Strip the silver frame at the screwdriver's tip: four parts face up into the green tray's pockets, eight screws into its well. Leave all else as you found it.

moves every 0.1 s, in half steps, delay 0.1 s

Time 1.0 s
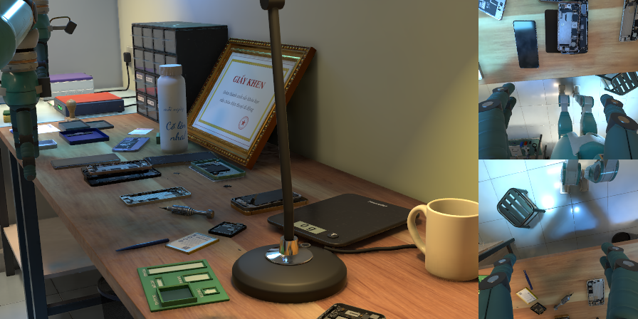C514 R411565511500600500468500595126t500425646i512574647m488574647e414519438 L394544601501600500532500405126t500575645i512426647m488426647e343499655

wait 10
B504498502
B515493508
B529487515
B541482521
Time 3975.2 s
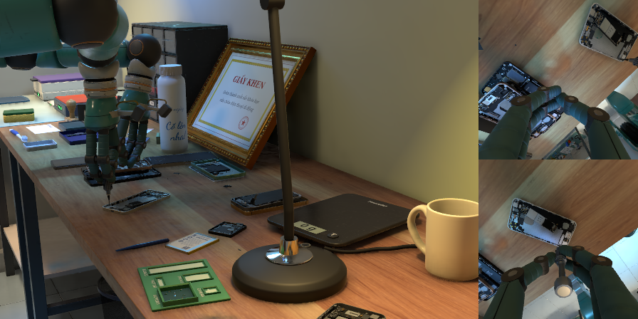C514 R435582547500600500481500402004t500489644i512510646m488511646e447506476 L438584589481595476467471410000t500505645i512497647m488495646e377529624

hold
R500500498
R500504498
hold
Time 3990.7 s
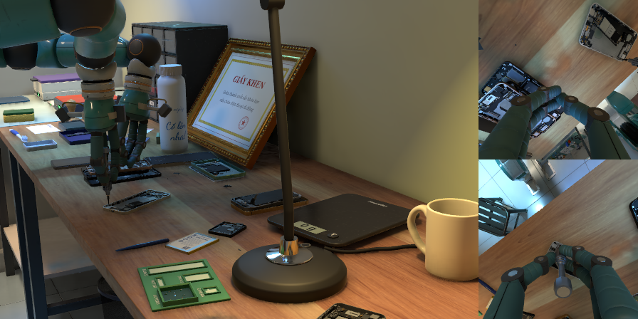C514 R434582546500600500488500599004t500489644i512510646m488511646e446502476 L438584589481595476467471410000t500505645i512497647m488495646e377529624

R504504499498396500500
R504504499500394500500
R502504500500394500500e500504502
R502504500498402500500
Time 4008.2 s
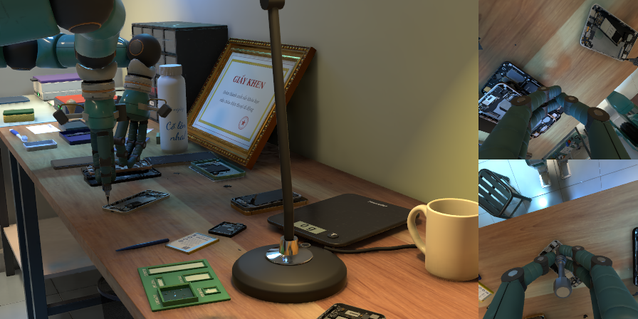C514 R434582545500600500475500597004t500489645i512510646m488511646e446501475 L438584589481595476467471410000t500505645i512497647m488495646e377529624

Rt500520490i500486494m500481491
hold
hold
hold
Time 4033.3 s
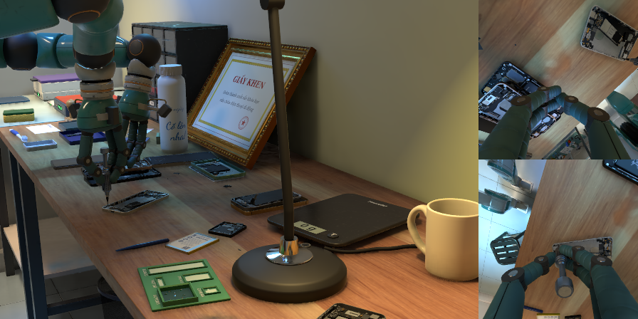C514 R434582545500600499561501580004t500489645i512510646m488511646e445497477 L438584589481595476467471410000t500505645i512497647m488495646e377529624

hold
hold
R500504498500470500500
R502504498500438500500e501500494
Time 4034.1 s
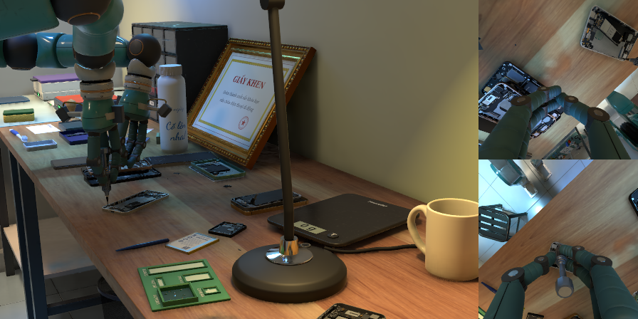C514 R434582545500600500499500600004t500489645i512510646m488511646e446498476 L438584589481595476467471410000t500505645i512497647m488495646e377529624

R504504499500394502500
R502504500498396500500e502506498
R502504500498396500500
R500504500498402500500
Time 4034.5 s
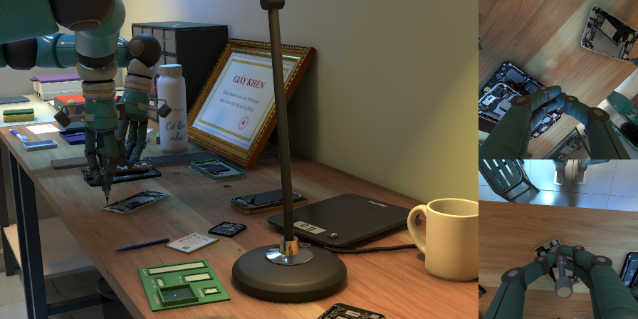C514 R434582545500600500437500577004t500489645i512510646m488511646e446500475 L438584589481595476467471410000t500505645i512497647m488495646e377529624

R502504500500438500500
R500504500500476500500
hold
hold
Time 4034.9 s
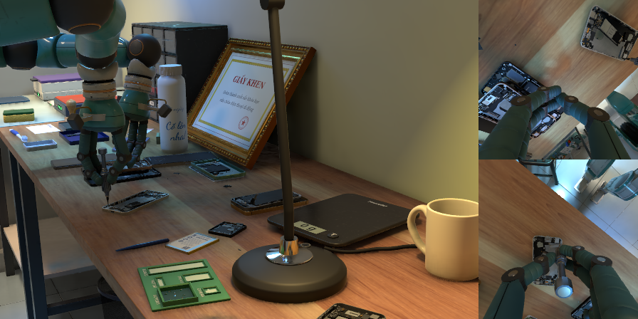C514 R435582545500600500408500540004t500489645i512510646m488511646e446501475 L438584589481595476467471410000t500505645i512497647m488495646e377529624

hold
R500504498500496500500
R500504500500470500500e499494504
R500504500498442500500
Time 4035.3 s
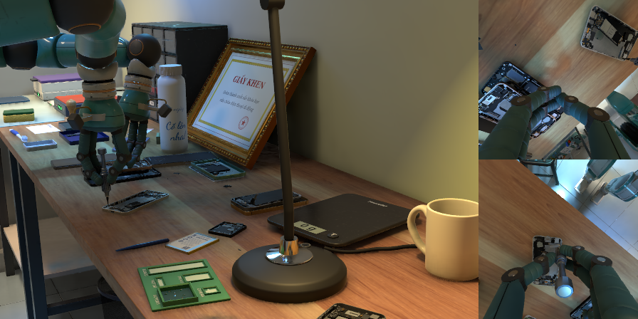C514 R435582545500600500407500537004t500489645i512510646m488511646e446500475 L438584589481595476467471410000t500505645i512497647m488495646e377529624

R500504502498418500500
R500504502498404500500
R500504502500398500500e501508504
R498504500500396500500
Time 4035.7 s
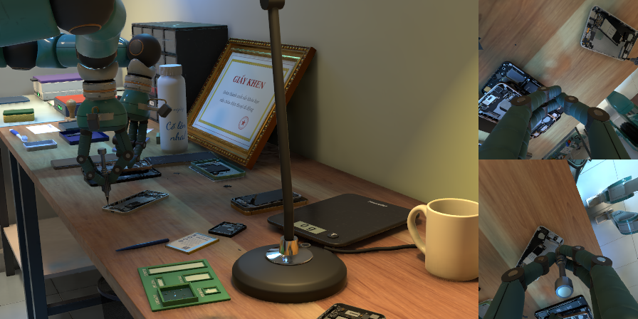C514 R435582545500600500403500476004t500489645i512510646m488511646e446501475 L438584589481595476467471410000t500505645i512497647m488495646e377529624

R498504500498396500500
R498504500498396500500e500504502
R498504502498396500500
R498504500500404500500
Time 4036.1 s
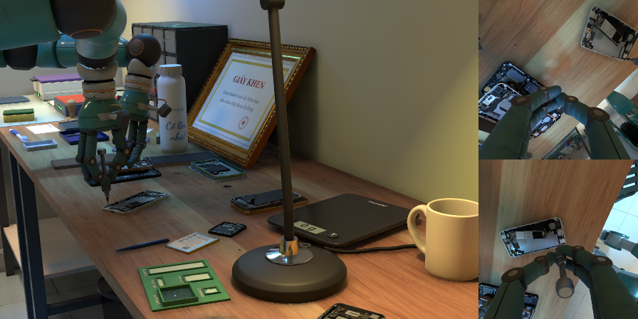C514 R435582546500600500446500416004t500489645i512510646m488511646e446502475 L438584589481595476467471410000t500505645i512497647m488495646e377528624

R500504500500438502500
hold
hold
hold
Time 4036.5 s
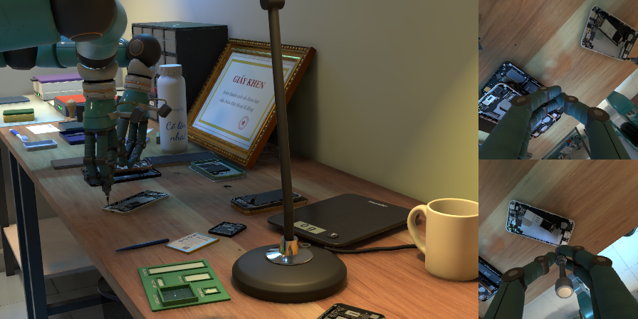C514 R434582546500600500481500402004t500489645i512510646m488511646e447503475 L438584589481595476467471410000t500505645i512497647m488495646e377529624

hold
hold
hold
hold
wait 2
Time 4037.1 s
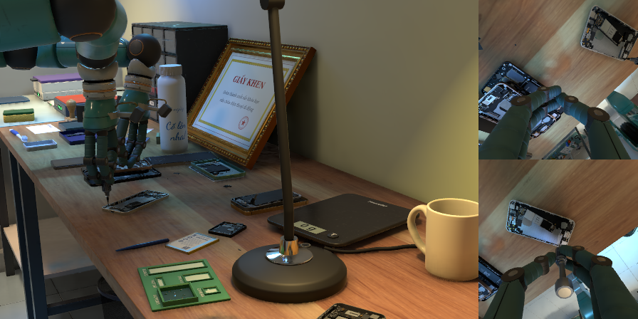C514 R434582546500600500481500402004t500489645i512510646m488511646e447503475 L438584589481595476467471410000t500505645i512497647m488495646e377529624

hold
hold
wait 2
R500502498
R500500500
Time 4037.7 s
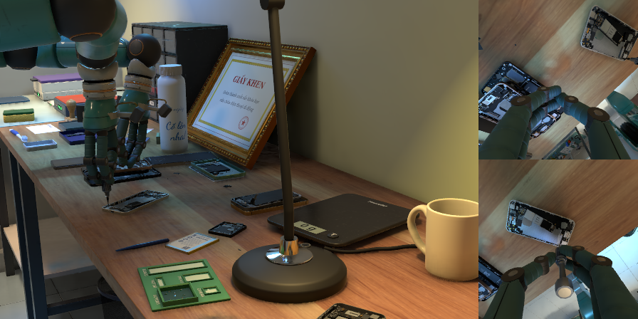C514 R434582546500600500481500402004t500489645i512510646m488511646e447503475 L438584589481595476467471410000t500505645i512497647m488495646e377529624

R500498500500500500500
R500496500
R500492500
R500490500
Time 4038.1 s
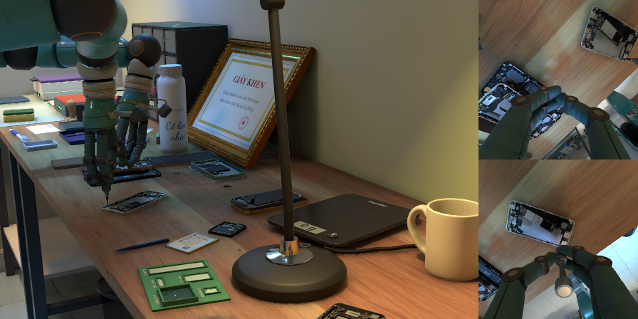C514 R434582546500600500481500402004t500489645i512510646m488511646e447503475 L438584589481595476467471410000t500505645i512497647m488495646e377529624

R500490500500508500500e498486500
R500492500500542500500e498486500
R500496500500580500500e498490502
R502500498500598500500
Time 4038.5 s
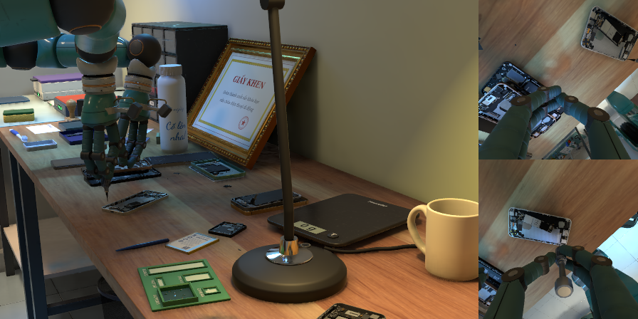C514 R434580546500600500452500412004t500489645i512510646m488511646e446501475 L438584589481595476467471410000t500505645i512497647m488495646e377529624

R502500498500602500500
R502500498500602500500e498492502
R500500498500602500500
R500500498500602500500
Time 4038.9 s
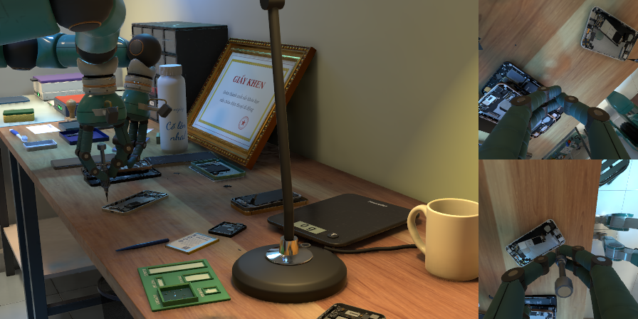C514 R435580545500600500405500468004t500489645i512510646m488511646e446499475 L438584589481595476467471410000t500505645i512497647m488495646e377529624

R500500498500604500500
R500500498500602500500e498488500
R498500498500602500500
R498500500500602500500
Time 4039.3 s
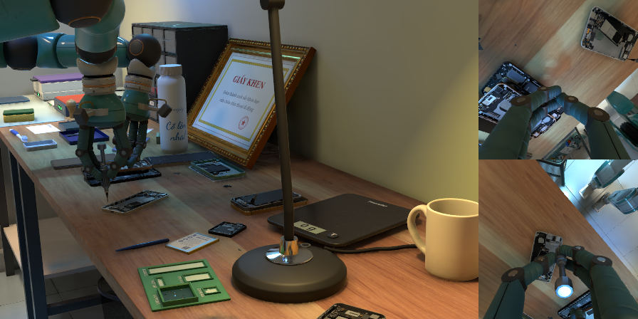C514 R435580545500600500406500533004t500489645i512510646m488511646e446499475 L438584589481595476467471410000t500505645i512497647m488495646e377529624

R498500498500602500500
R498500498500602500500e498490500
R498500500502604500500
R498500500502604500500
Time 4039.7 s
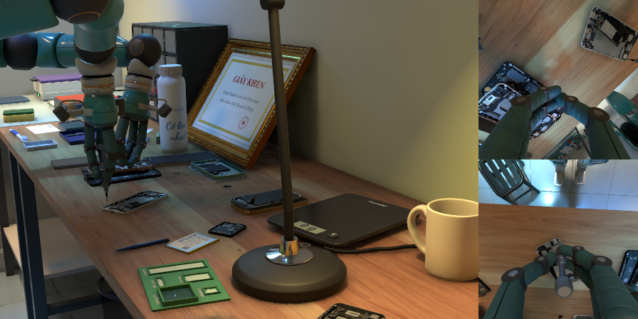C514 R434580545500600500463500593004t500489645i512510646m488511646e445497475 L438583589481595476467471410000t500505645i512497647m488495646e377528624

R498502498500596500500e499492504
R500500500500560500500
R500498502500522500500
R500498500
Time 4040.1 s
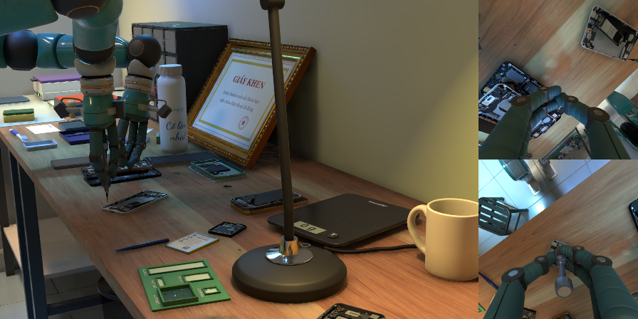C514 R434580545500600500508500600004t500489645i512510646m488511646e445496476 L438584589481595476467471410000t500505645i512497647m488495646e377529624

hold
hold
hold
Re502512498
Re507530491
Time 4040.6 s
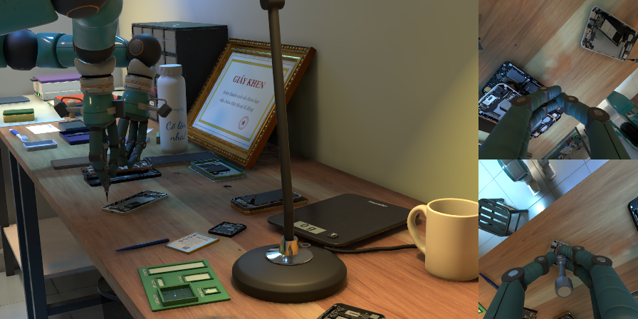C514 R434580545500600500508500600004t500489645i512510646m488511646e445497475 L438584589481595476467471410000t500505645i512497647m488495646e377529624

R500500500e509546490
Re508550489
Re507552491
Re505552493
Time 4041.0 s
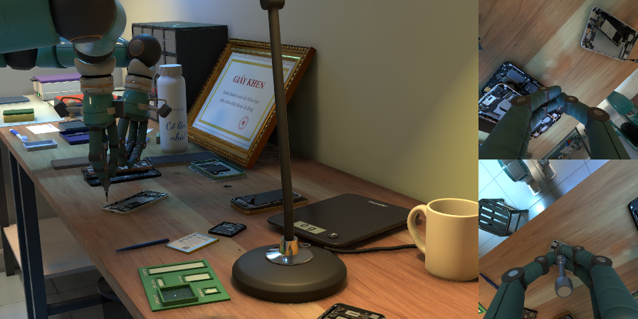C514 R434580545500600500508500600004t500489645i512510646m488511646e447507473 L438584589481595476467471410000t500505645i512497647m488495646e377529624

R498502500e503546493
Re502526498
R500500500
hold
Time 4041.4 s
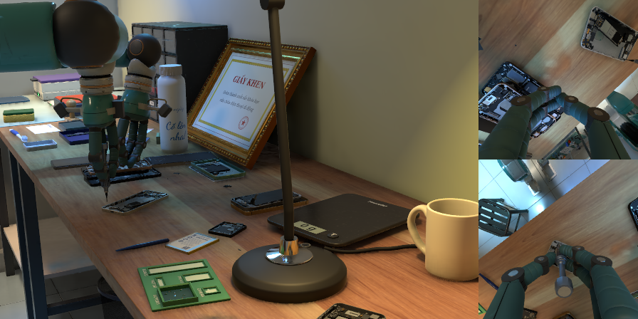C514 R434580545500600500508500600004t500489645i512510646m488511646e448513472 L438584589481595476467471410000t500505645i512497647m488495646e377529624

hold
hold
R500504500
R500508500
R500510500
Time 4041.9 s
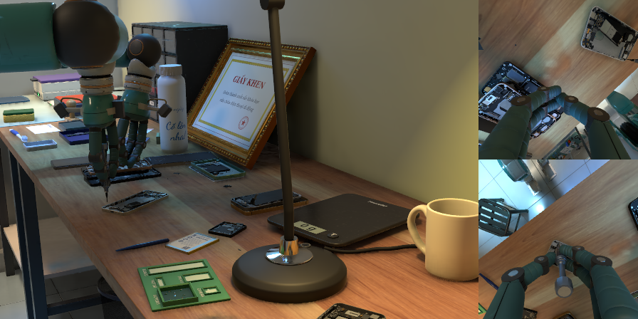C514 R434580545500600500508500600004t500489645i512510646m488511646e448513472 L438584589481595476467471410000t500505645i512497647m488495646e377529624

R500510502
R500508502
R500506500
hold
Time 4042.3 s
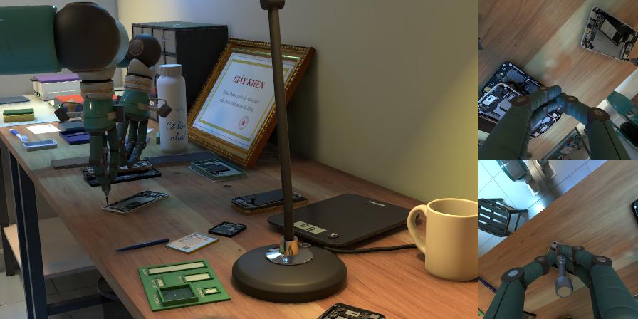C514 R434582545500600500508500600004t500489645i512510646m488511646e448514472 L438584589481595476467471410000t500505645i512497647m488495646e377529624

R500506498
hold
hold
R500500500
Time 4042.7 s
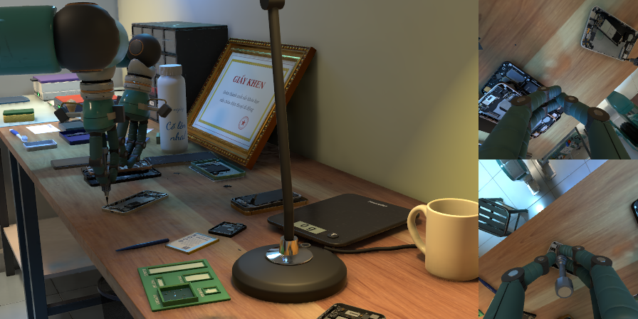C514 R434582545500600500508500600004t500489645i512510646m488511646e448514472 L438584589481595476467471410000t500505645i512497647m488495646e377529624

R500496500
R500494500
R500496500
R500500498
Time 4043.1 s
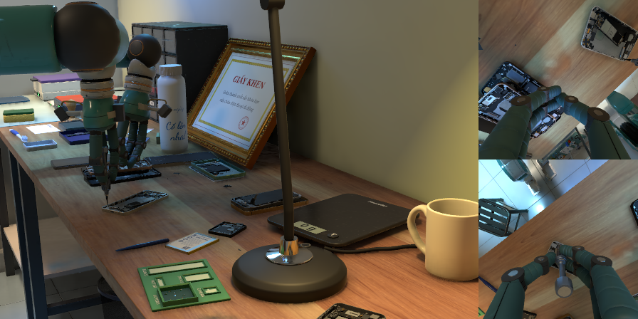C514 R434582545500600500508500600004t500489645i512510646m488511646e448514472 L438584589481595476467471410000t500505645i512497647m488495646e377529624

R500504500
R500504500
R500504500
R500504500
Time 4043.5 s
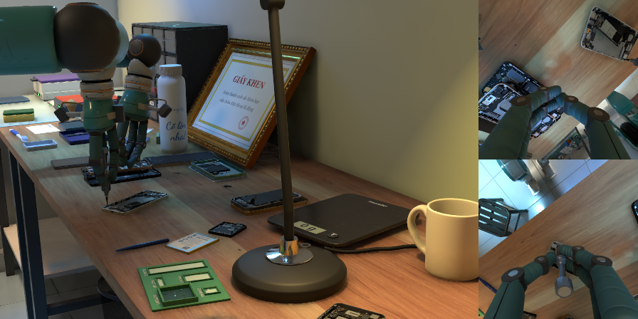C514 R434582545500600500508500600004t500489645i512510646m488511646e448514472 L438584589481595476467471410000t500505645i512497647m488495646e377529624

hold
R500504500
hold
hold
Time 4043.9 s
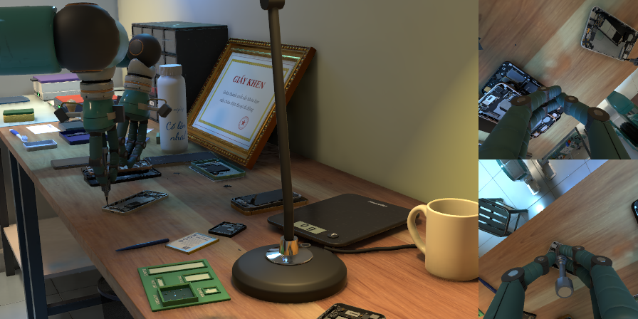C514 R434582545500600500508500600004t500489645i512510646m488511646e448514472 L438584589481595476467471410000t500505645i512497647m488495646e377529624

hold
hold
hold
hold
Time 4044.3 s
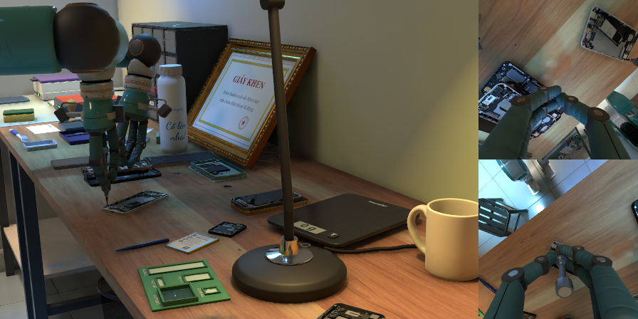C514 R434582545500600500508500600004t500489645i512510646m488511646e448514472 L438584589481595476467471410000t500505645i512497647m488495646e377529624

hold
hold
hold
hold
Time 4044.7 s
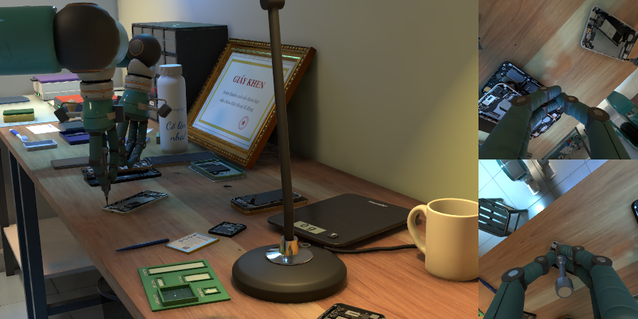C514 R434582545500600500508500600004t500489645i512510646m488511646e448514472 L438584589481595476467471410000t500505645i512497647m488495646e377529624

hold
hold
hold
hold
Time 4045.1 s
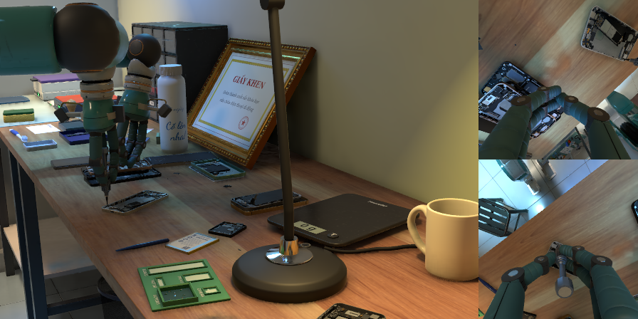C514 R434582545500600500508500600004t500489645i512510646m488511646e448514472 L438584589481595476467471410000t500505645i512497647m488495646e377529624

hold
R502504498498472500500
R502504498498440500500
R502504500500416502500
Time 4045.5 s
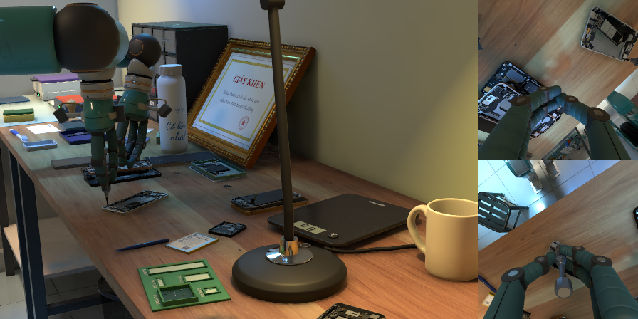C514 R434582545500600500487500599004t500489645i512510646m488511646e448514472 L438584589481595476467471410000t500505645i512497647m488495646e377529624

R502504500500402502500e500498498
R502504500500398500500
R502504500500396500500
R502504500498396500500
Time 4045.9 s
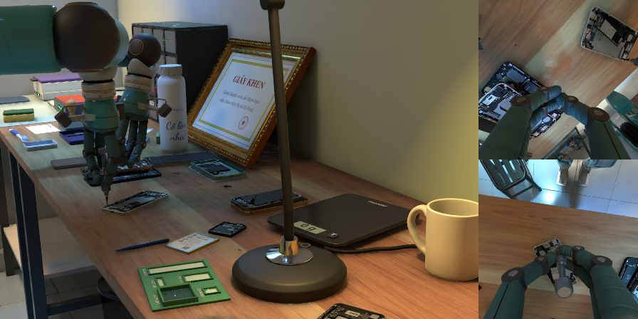C514 R434582545500600500425500566004t500489645i512510646m488511646e448514472 L438584589481595476467471410000t500505645i512497647m488495646e377529624

R502504500498402500500e500496502
R500504500500438500500
hold
R500504500500496500500
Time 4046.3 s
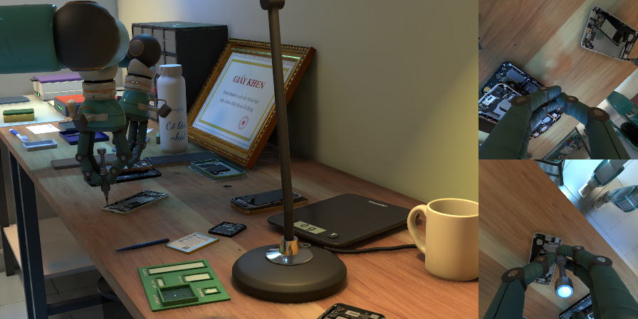C514 R435582545500600500403500525004t500489645i512510646m488511646e448514472 L438584589481595476467471410000t500505645i512497647m488495646e377529624

hold
hold
R500504498
hold
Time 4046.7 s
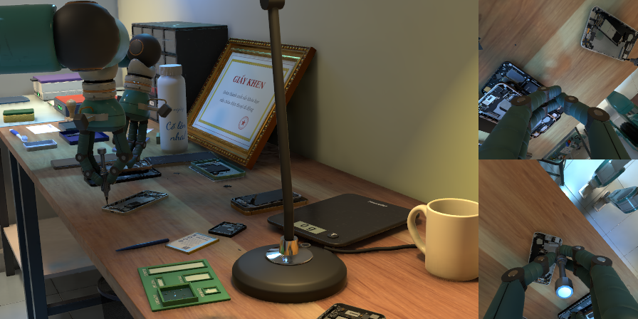C514 R435582545500600500403500525004t500489645i512510646m488511646e448514472 L438584589481595476467471410000t500505645i512497647m488495646e377529624

hold
hold
hold
hold
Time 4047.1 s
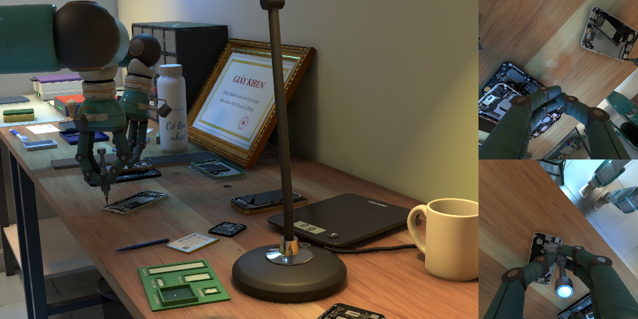C514 R435582545500600500403500525004t500489645i512510646m488511646e448514472 L438584589481595476467471410000t500505645i512497647m488495646e377529624

hold
hold
hold
hold
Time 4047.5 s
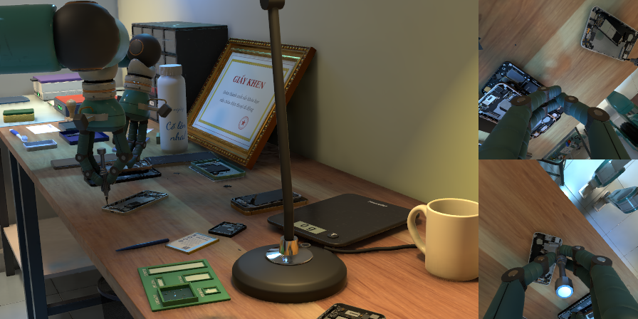C514 R435582545500600500403500525004t500489645i512510646m488511646e448514472 L438584589481595476467471410000t500505645i512497647m488495646e377529624

hold
hold
R500502500
R500500500
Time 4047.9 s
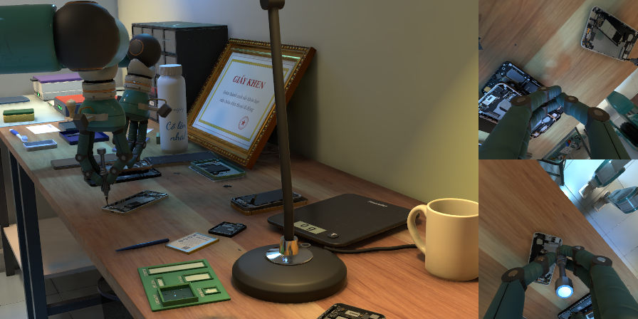C514 R435582545500600500403500525004t500489645i512510646m488511646e448514472 L438584589481595476467471410000t500505645i512497647m488495646e377529624

R500498498
R500496498
R500492500
R500490502
